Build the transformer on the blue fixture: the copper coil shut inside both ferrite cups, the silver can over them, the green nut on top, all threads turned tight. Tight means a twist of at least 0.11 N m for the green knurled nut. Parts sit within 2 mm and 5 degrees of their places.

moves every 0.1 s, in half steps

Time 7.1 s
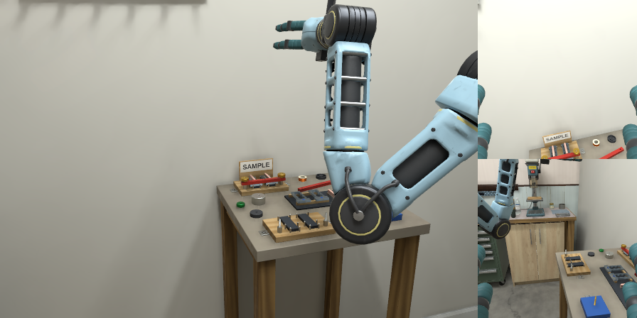C517 R659539471401507488488500599112t519434631i519566631m481566631r481434631e763560425 L538502473487510599598515511112t519566631i519434631m481434631r481566631e548568392

R500500498 L500498498
B501504496
B502514484
R498498498 L498500498 B505528469
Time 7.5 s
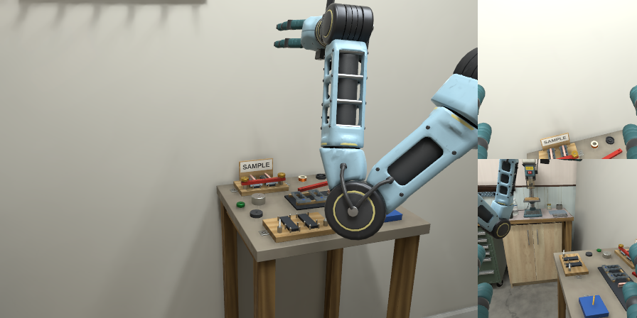C517 R660539471401506491491500600112t519434631i519566631m481566631r481434631e761560423 L539501477490510599598516508112t519566631i519434631m481434631r481566631e546568395

B508540455
B510548446
B511553440
B511554439
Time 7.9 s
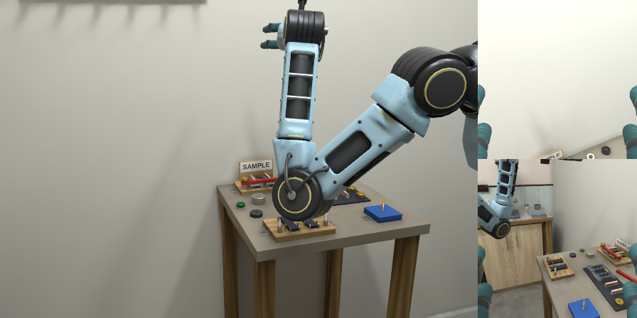C517 R650539470401507508508500600112t519434631i519566631m481566631r481434631e746560407 L532502496507510599599515492112t519566631i519434631m481434631r481566631e528568412

B510551442
B509543450
B507533462
B504521476
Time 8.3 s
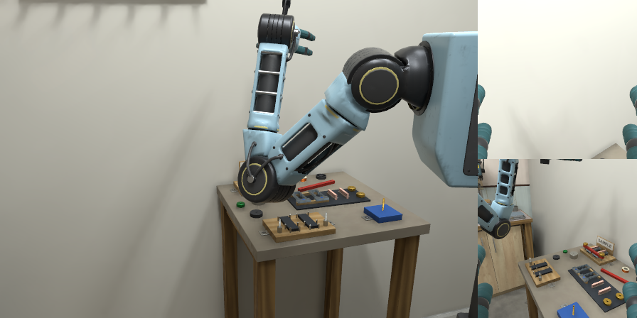C517 R644539471403507522522500598112t519434631i519566631m481566631r481434631e728560393 L530502513521510597596515478112t519566631i519434631m481434631r481566631e514568433

hold
hold
hold
hold
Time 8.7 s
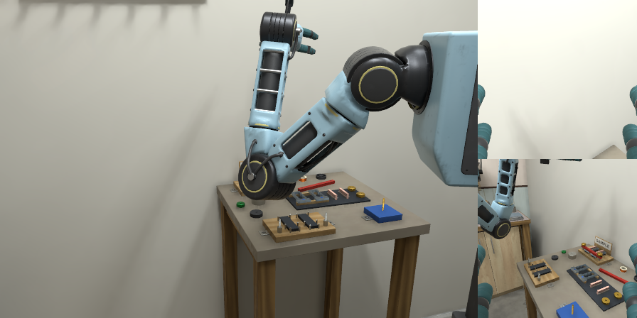C517 R645539470403507522522500597112t519434631i519566631m481566631r481434631e726560391 L533501513521509597596516477112t519566631i519434631m481434631r481566631e513568435

hold
hold
hold
hold
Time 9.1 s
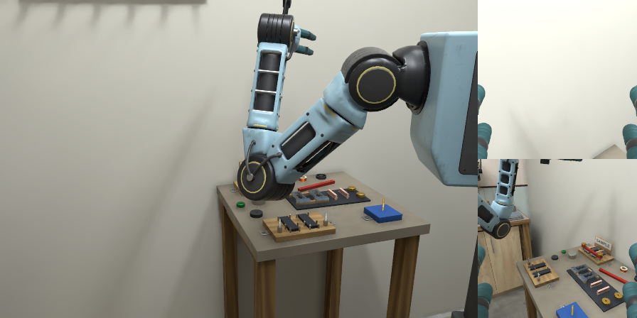C517 R644539471403507522522500598112t519434631i519566631m481566631r481434631e726560392 L531502514521510597596515477112t519566631i519434631m481434631r481566631e513568435

hold
hold
hold
hold
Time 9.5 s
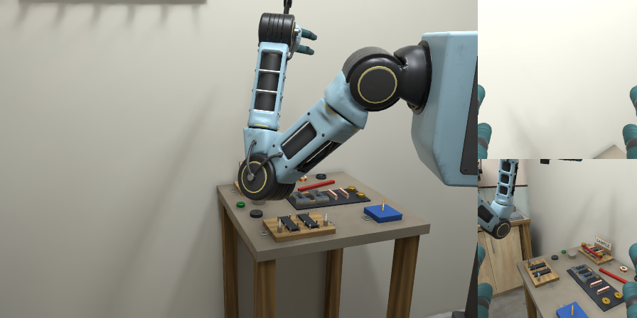C517 R645539471403507522522500598112t519434631i519566631m481566631r481434631e726560392 L532502514521510597596515477112t519566631i519434631m481434631r481566631e513568435

hold
L507514507t500493500i500507500m500507500r500493500
L516532522498498500500t500488500i500512500m500512500r500488500
L523558549494496499500t500488500i500512500m500512500r500488500
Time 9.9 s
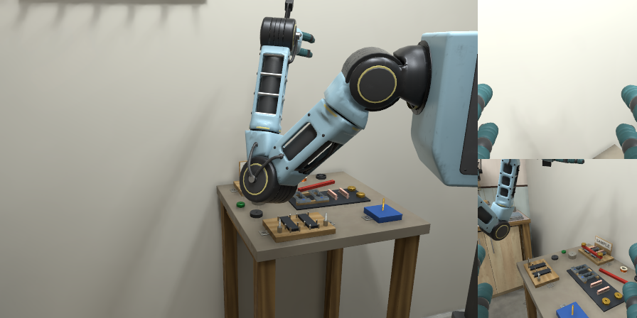C517 R645539471403507522522500597112t519434631i519566631m481566631r481434631e726560392 L533505516521510597596515478099t519557631i519442631m481442631r481558631e514569434

L525576571488492499500t500489500i500511500m500511500r500489500
L523586591482490496500t500489500i500511500m500511500r500489500
L518590600478488496500t500489500i500511500m500511500r500489500e509498525
L515590606476486496500t500489500i500511500m500511500r500489500e510494539
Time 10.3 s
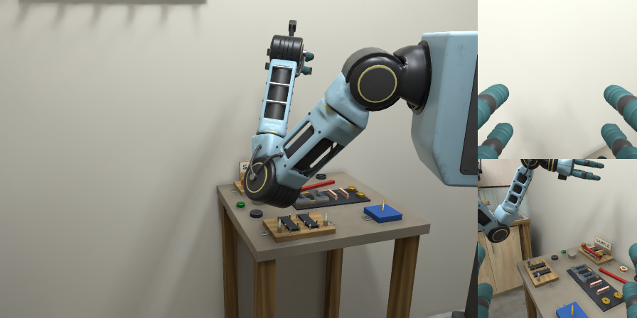C517 R645539471403507522522500597112t519434631i519566631m481566631r481434631e726560392 L536519531516519597598511482073t519543631i519455631m481455631r481545631e516570434

L513588610476486498500t500495500i500511500m500511500r500489500e513490550
L513586610476486498500t500496500i500504500m500504500r500496500e518488556
L513586610476486498500t500496500i500504500m500504500r500496500e524488561
L515590608476486496500i500505499m500505499r500495499e534490564
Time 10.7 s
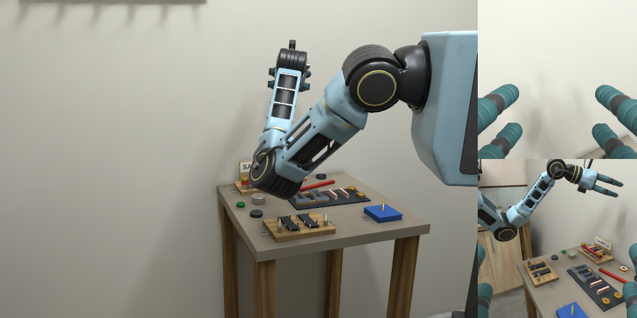C517 R645539471403507522522500597112t519434631i519566631m481566631r481434631e726560392 L538534550509532594599507488059t519537631i519462631m481462631r481538631e519569443

L519594605476484496500t500488498i500518497m500518497r500482497e541490567
L528596597474484495500t500495499i500506499m500506499r500494499e549490565
L539600589474484497500t500502500i500497500m500497500r500503500e546484563
L553606574472484497500r500508501e534476558
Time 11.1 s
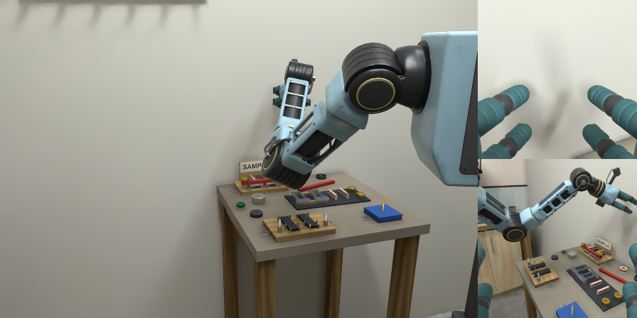C517 R645539471403507522522500597112t519434631i519566631m481566631r481434631e726560392 L543550566502545589600504496049t519533631i519468630m481468630r481532630e526567453

L562610559470482495500e515464554
L568614541470482495500e501454550
L571622536470482495500e503452551
L570626527468484495500i500496502e515458548
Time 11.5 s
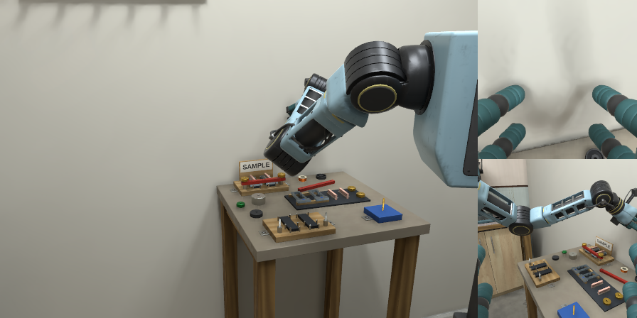C517 R645539469403507522522499597112t519434631i519566631m481566631r481434631e726560392 L555568572494559581600501507053t519536631i519466629m481464631r481536631e527561461

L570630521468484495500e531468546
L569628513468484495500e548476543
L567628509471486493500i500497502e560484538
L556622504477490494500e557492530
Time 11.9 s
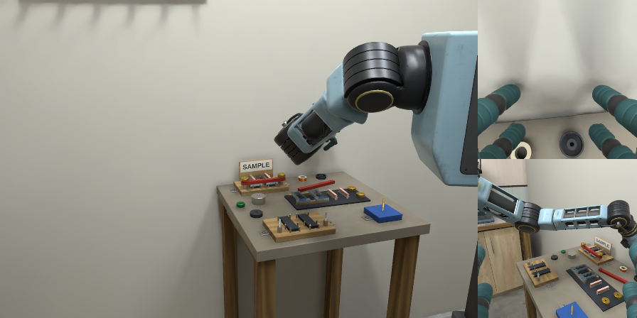C517 R645539471403507522522500597112t519434631i519566631m481566631r481434631e726560392 L567590575489572569599500516057t519536631i519462631m481464631r481536631e534557469

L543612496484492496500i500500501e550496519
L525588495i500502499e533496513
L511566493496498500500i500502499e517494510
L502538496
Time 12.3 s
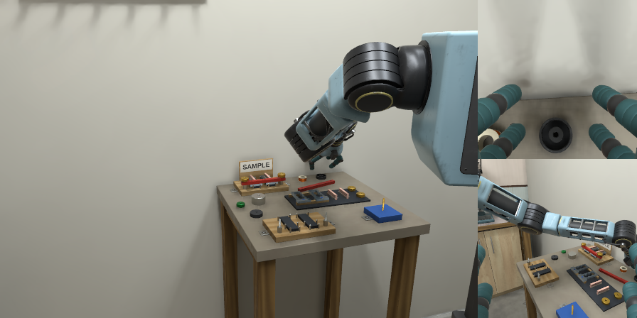C517 R645539471403507522522500597112t519434631i519566631m481566631r481434631e726560391 L571605574487575565598501519056t519536631i519464631m481464631r481536631e541556471

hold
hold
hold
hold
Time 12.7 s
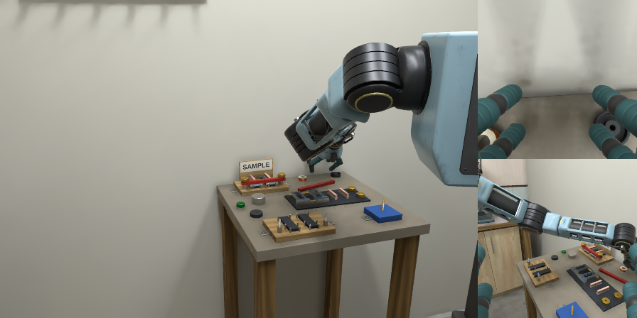C517 R645539471403507522522500598112t519434631i519566631m481566631r481434631e726560392 L571606574488575565598500518056t519536631i519464631m481464631r481536631e541556472

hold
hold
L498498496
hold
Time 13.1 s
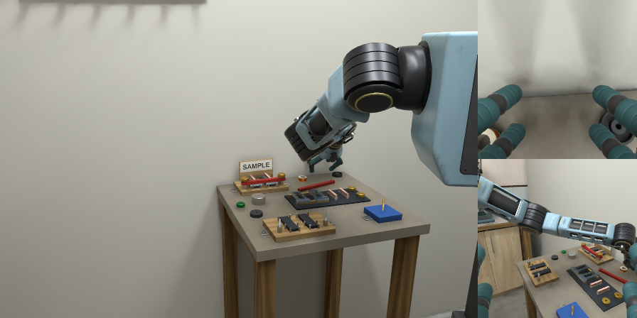C517 R645539471403507522522500598112t519434631i519566631m481566631r481434631e726560392 L571606574488575565598500518056t519536631i519464631m481464631r481536631e541556471

hold
hold
L518498502i500501500m500501500r500499500e513490507
L537500508504500500500t500494499i500509499m500509499r500491499e528484517
L563502515506500501500t500497500i500503500m500503500r500497500e549476527
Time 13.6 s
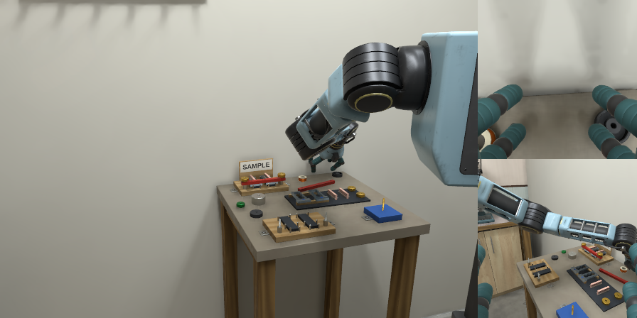C517 R645539471403507522522500597112t519434631i519566631m481566631r481434631e726560391 L573606574488575565598500518053t519534631i519466631m481466631r481534631e542555472

L577504518508500501500t500492499i500512499m500512499r500488499e563470529
L571506517508500501500t500501501i500498501m500498501r500502501e566470527
L553508514e556474520
L529506507
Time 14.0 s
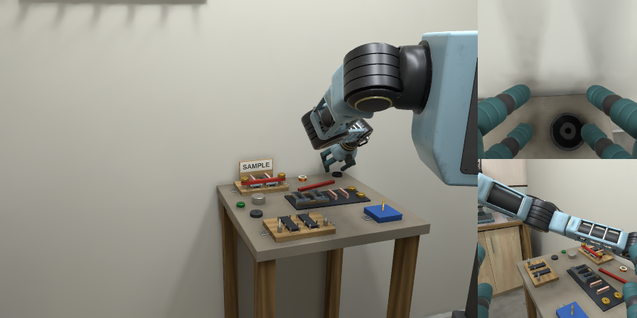C517 R645539471403507522522500597112t519434631i519566631m481566631r481434631e726560391 L585608578487572568598500519046t519532631i519469631m481470631r481530631e552551477

Lr500503500
hold
hold
hold
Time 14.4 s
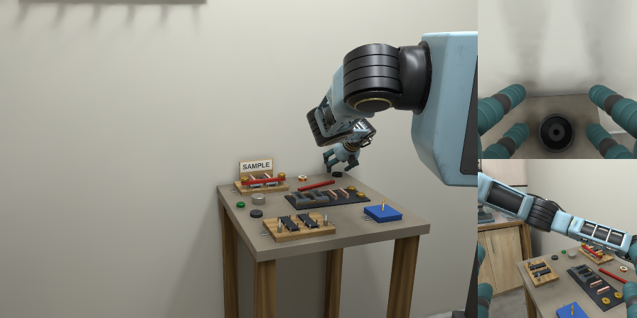C517 R645539471403507522522500598112t519434631i519566631m481566631r481434631e726560391 L586608578487572568598500519050t519533632i519467632m481467631r481533631e554550477

hold
L498508498
L496516500
L496520500e514496501
L498518498e514494503
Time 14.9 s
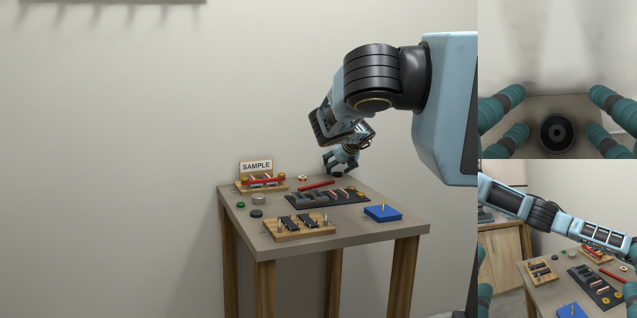C517 R645539471403507522522500597112t519434631i519566631m481566631r481434631e726560391 L586610578487572568598500519050t519533632i519467632m481467631r481533631e555550477

hold
hold
hold
hold
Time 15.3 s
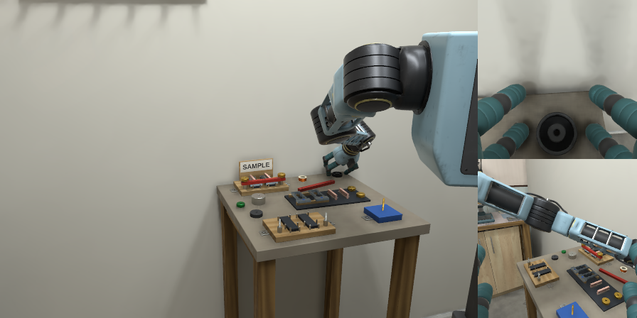C517 R645539470403507522522500598112t519434631i519566631m481566631r481434631e726560391 L586611578487572568598500518050t519533632i519467632m481467631r481533631e556549478

Lt500495500i500505500m500505500r500495500
hold
Lt500494500i500506500
Lt500494500i500506500m500505500r500495500
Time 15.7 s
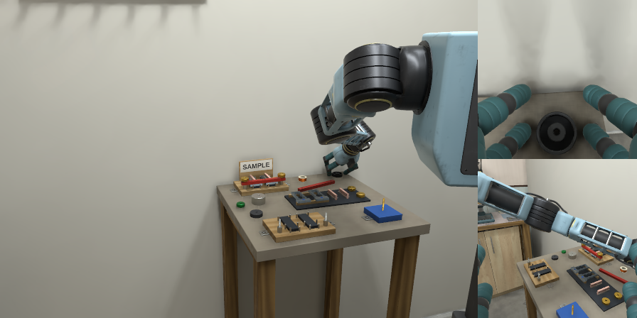C517 R645539470403507522522500598112t519434631i519566631m481566631r481434631e726560392 L586611578487572568598500518039t519527632i519472632m481469631r481530631e556549478

Li500506500m500505500r500495500
Lm500506500r500495500
Lr500494500
Lt500498499i500502499m500502499r500498499
L496500500t500500499i500500499m500505500r500496500
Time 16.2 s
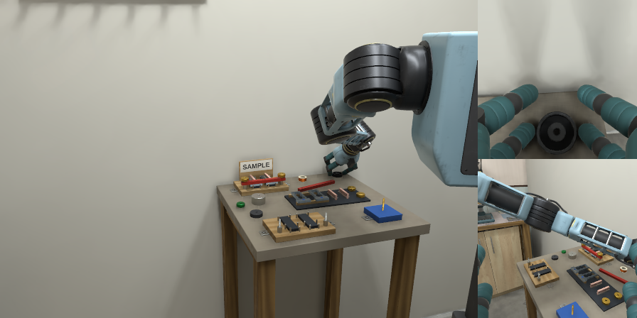C517 R645539470403507522522500598112t519434631i519566631m481566631r481434631e726560392 L586611578487572568598500518030t519523631i519477632m481473631r481527631e556549478

L496482498m500505500r500496500
L498458496502502500500m500506500r500495500e471478509
L499426486502512500500e432460513
L501408470500524500500e405452508
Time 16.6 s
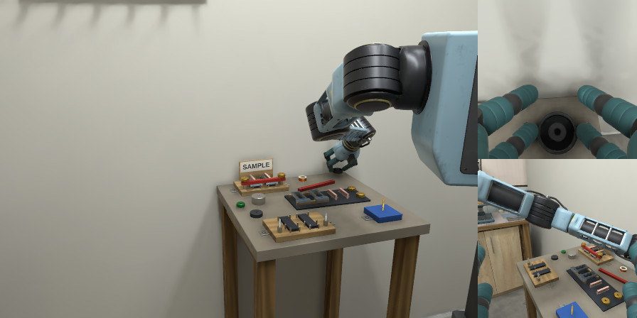C517 R645539471403507522522500598112t519434631i519566631m481566631r481434631e726560391 L587606578488571569599500517031t519524631i519477631m481476632r481525632e551546479

L504414444498534500500m500504499e386460492
L506430422498542500500r500496499e385470480
L508456406498548500500
L511476399500550500500
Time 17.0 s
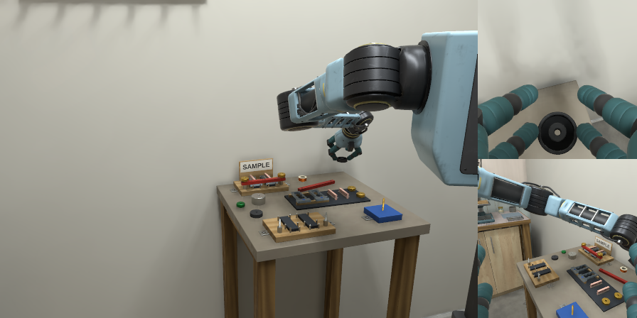C517 R645539471403507522522500598112t519434631i519566631m481566631r481434631e726560391 L588594568503572570600500495031t519524631i519477631m481476632r481525632e532541477

L511490393500550500500r500495499
L513496391498550500500m500504499
L513498391498550500500
L513498391498552500500m500505498
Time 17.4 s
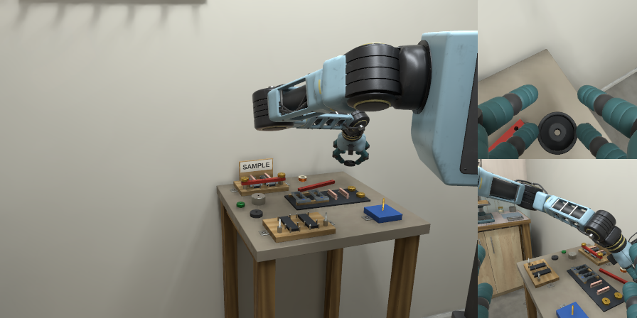C517 R645539471403507522522500598112t519434631i519566631m481566631r481434631e726560391 L590593551522572566595501468031t519524631i519477631m481476632r481524632e518539469

L513500391498552498500r500494498
L513500391498550498500
L511500391500550500500
L511498391500550500500
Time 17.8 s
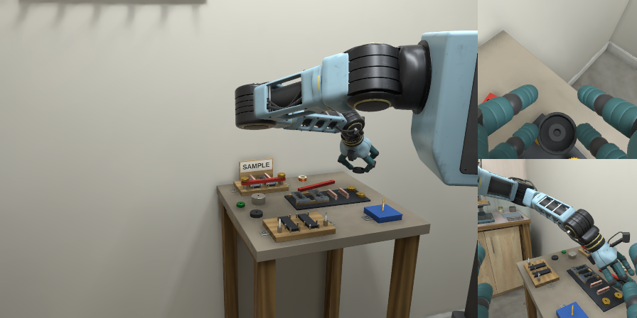C517 R645539471403507522522500598112t519434631i519566631m481566631r481434631e726560392 L593593533540572557582500443031t519524631i519477631m481476631r481524631e508536462

L513498391500552500500
L513498391498552500500m500506499r500494499
L513498391498552498500
L513500391498550498500
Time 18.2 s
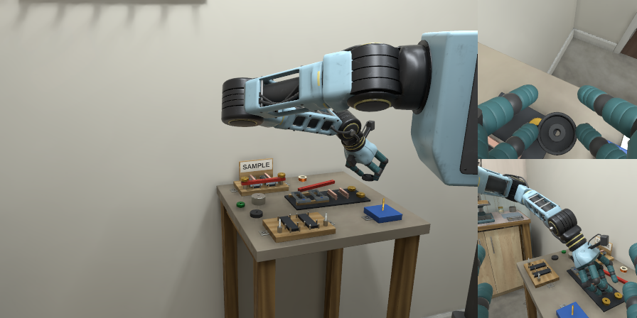C517 R645539471403507522522500598112t519434631i519566631m481566631r481434631e726560392 L595593515554572544563501422031t519524631i519477631m481476631r481524631e501532455

L513502391500542498500
L513506393500534500500
L511512413500522500500m500507499
L509518437r500493498
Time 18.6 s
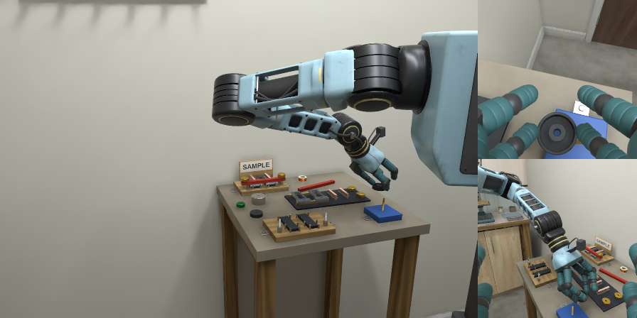C517 R645539471403507522522500598112t519434631i519566631m481566631r481434631e726560392 L597594498562572532546501411031t519524631i519477631m481476631r481524631e497531450

L506514464
hold
L501502494498502500500
Lr500493498
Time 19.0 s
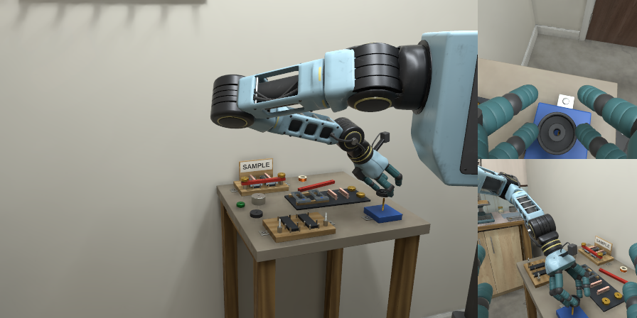C517 R645539471403507522522500598112t519434631i519566631m481566631r481434631e726560392 L598596494563572530544500410031t519524631i519477631m481476631r481524631e497531449

hold
Lm500508498
hold
L500502496
L503508494r500492499
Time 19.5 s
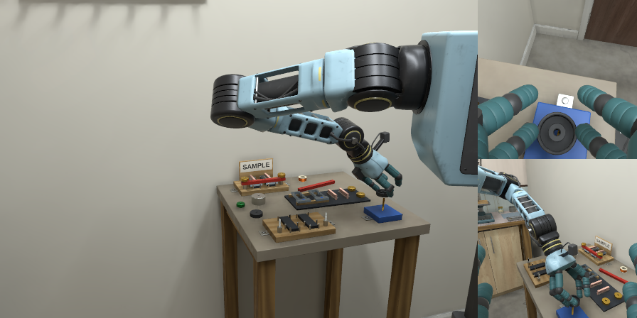C517 R645539471403507522522500598112t519434631i519566631m481566631r481434631e726560392 L598596494563572530543500410031t519524631i519477631m481476631r481524631e497531449

L505514492
L503516494
L500522496m500509498r500492498
L500528498
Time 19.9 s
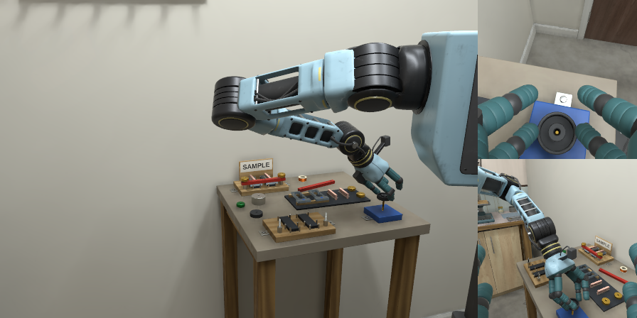C517 R645539471403507522522500598112t519434631i519566631m481566631r481434631e726560392 L599598493563572530543500410031t519524631i519477631m481476631r481524632e498533449

L500536498
L500540498m500509497
L498536498r500492497
L500526496
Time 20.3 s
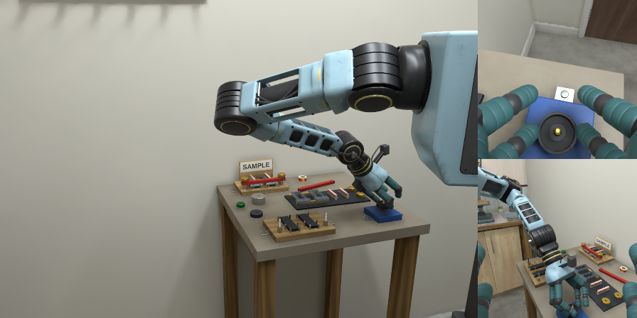C517 R645539471403507522522500597112t519434631i519566631m481566631r481434631e726560392 L599605493563572530543499410031t519524631i519477631m481477631r481524632e499535450

L500516498r500491497
hold
hold
hold
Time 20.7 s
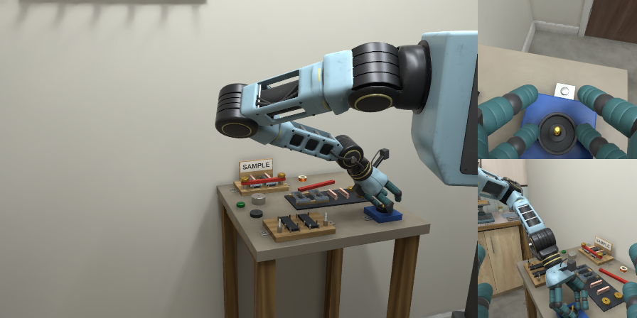C517 R645539471403507522522500598112t519434631i519566631m481566631r481434631e726560392 L599607493563572530543500410031t519524631i519477631m481477631r481524631e499536450

Lm500509498
L498498498r500491497
Lt500506500i500493500m500502498r500498498
Lm500501499r500499499
L500496498m500500499r500500499
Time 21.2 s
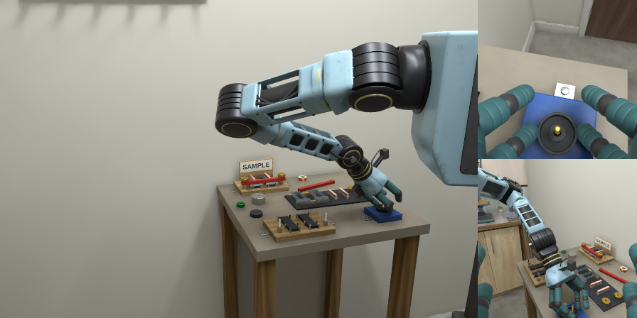C517 R645539471403507522522500598112t519434631i519566631m481566631r481434631e726560392 L599607493563572530543500410039t519528631i519472631m481476630r481525630e499536450

Lm500499499r500500499
L500490498m500498499r500501499
L498476498m500497500r500502500
L498458502500498500500m500496501r500504501
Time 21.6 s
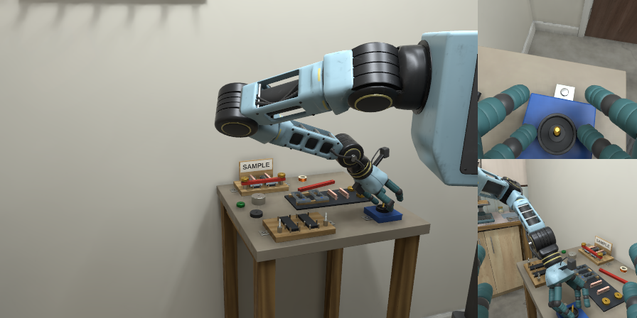C517 R645539471403507522522500598112t519434631i519566631m481566631r481434631e726560392 L599605493563572530543500410044t519530631i519470631m481474630r481526630e499536450

L488440519500490500500m500496501r500504501
L478430540500482502500
L463440563498470502500r500502501
L456458576496460502500
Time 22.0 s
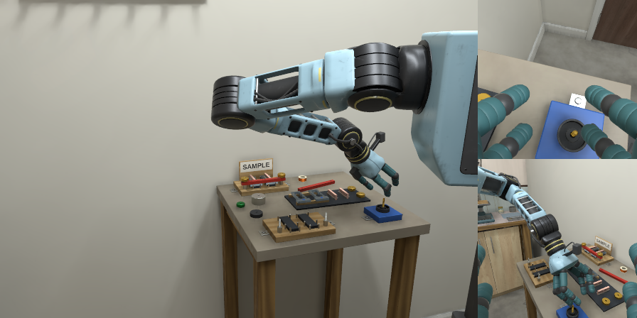C517 R645539471403507522522500598112t519434631i519566631m481566631r481434631e726560392 L596595499559573535551500414044t519530631i519470631m481470631r481529631e497531449

L451478585496454502500
L449490587496452502500e507492515
L448496589496452504500e510498519
L448498589496452504500
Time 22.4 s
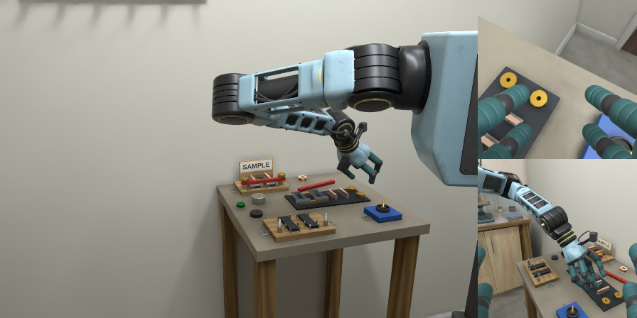C517 R645539471403507522522500597112t519434631i519566631m481566631r481434631e726560392 L587593514548574546571497430044t519530631i519470631m481470631r481530631e498530450

L448498589496450504500
L447500587496450504500
L447498589496450504500
L447498589496452504500
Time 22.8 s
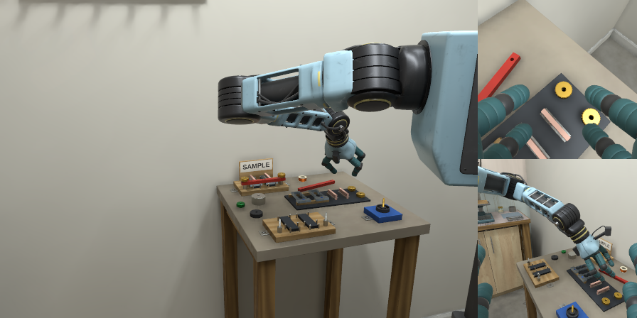C517 R645539471403507522522500597112t519434631i519566631m481566631r481434631e726560392 L578593529532577555588497452044t519530631i519470631m481470631r481530631e500532454

L449498587496452502500
L449500587496452502500
L449498587496450504500
L447500587496450504500
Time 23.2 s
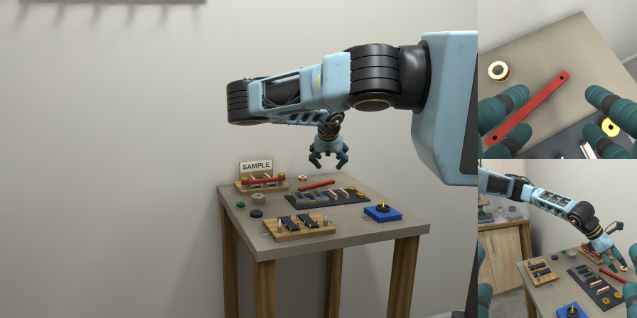C517 R645539471403507522522500597112t519434631i519566631m481566631r481434631e726560392 L569593544516579559598497478044t519530631i519470631m481470631r481530631e505534460

L447498587496450504500
L447502587496452504500
L449512585496452504500
L451526581498452504500
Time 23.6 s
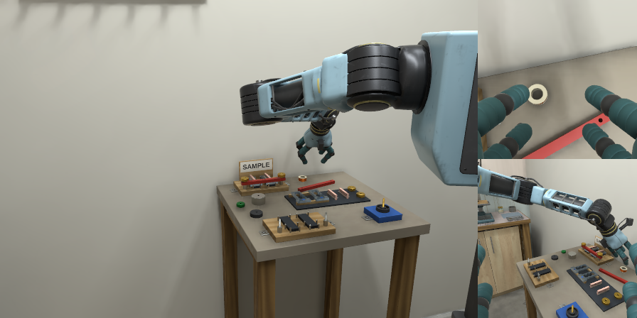C517 R645539471403507522522500597112t519434631i519566631m481566631r481434631e726560391 L560594559498581558600498506044t519530631i519470631m481470631r481530631e513536467

L459550568498460504500
L467568551498468504500
L479570530
L489560513
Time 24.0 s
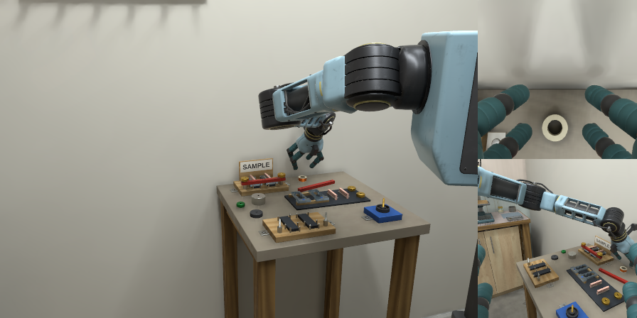C517 R645539471403507522522500597112t519434631i519566631m481566631r481434631e726560391 L553603569486582555597500526044t519530631i519470631m481470631r481530631e524540473

L496538504
hold
hold
hold
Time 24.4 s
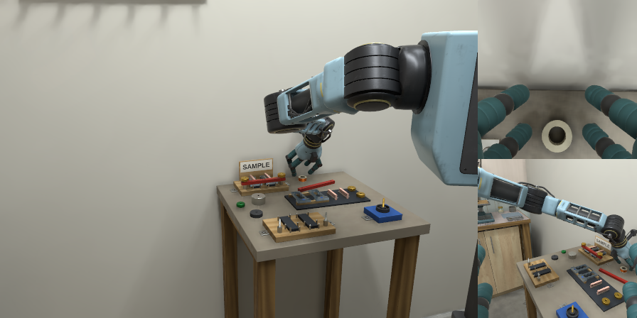C517 R645539471403507522522500597112t519434631i519566631m481566631r481434631e726560391 L553608569485582555596500526044t519530631i519470631m481470631r481530631e526542474

hold
hold
L501508494
L501514490
